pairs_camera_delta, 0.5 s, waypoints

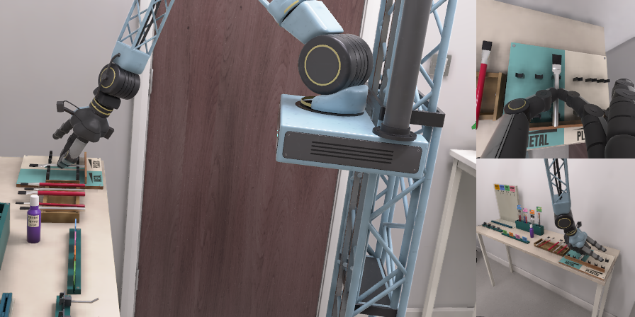R -475 5 1817, -60 74 30, -17 -48 86, 0, tips 0 -6 174, 30 113 166, 0 10 177, -30 113 166. Camera 1310, 11 -95 -28

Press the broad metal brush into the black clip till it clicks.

position x=+7 y=-23 z=-19 rotation rx=-0.3 ry=+0.4 rz=-0.7 grip=+15 thumb thumb_x=+0 thumb_y=-14 thumb_z=+3 index index_x=+0 index_y=+12 index_z=-10 middle middle_x=+0 middle_y=+8 middle_z=+1 ring ring_x=+0 ring_y=+12 ring_z=-10
